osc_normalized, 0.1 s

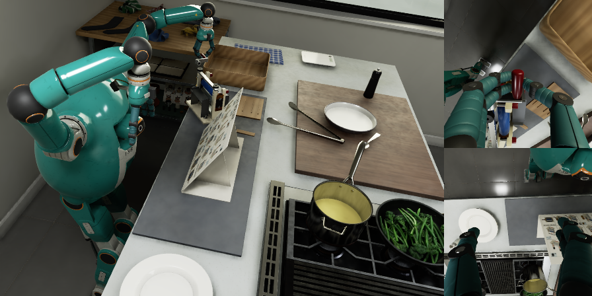R 278 -265 405, 0 0 -100, 0 100 0, 126, tips 0 -75 146, 12 74 147, -12 74 147. L 300 645 219, -1 0 -100, 81 59 -1, 14, tips 0 15 143, 12 -16 145, -12 -16 145. Base. Camera 591 -1150 1078, -6 78 -62, 98 16 10

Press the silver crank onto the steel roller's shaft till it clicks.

[0.000, 0.000, 0.000, 0.000, 0.000, 0.000, -1.00, 0.000, 0.000, 0.000, 0.000, 0.000, 0.000, 0.000, 0.000, 0.000, -0.003, 0.035, -0.157, 0.000, 0.000, 0.000, 1.00, 0.000, 0.000, 0.000, 0.000, 0.000, 0.000, 0.000, 0.000, 0.000, 0.000, 0.000, 0.000]
